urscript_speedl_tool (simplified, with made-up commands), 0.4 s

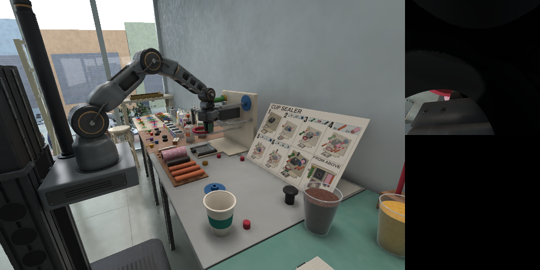R 14 306 1000, 1 100 -1, 81 -1 -59, 15. Base. Camera 452, -2 32 95, 100 7 0

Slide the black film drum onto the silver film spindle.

speedl(in_tool([0.000, 0.000, 0.000, 0.00, 0.00, 0.00]), a=5)
rq_move(184)
set_base([0.000, 0.000, 0.000])
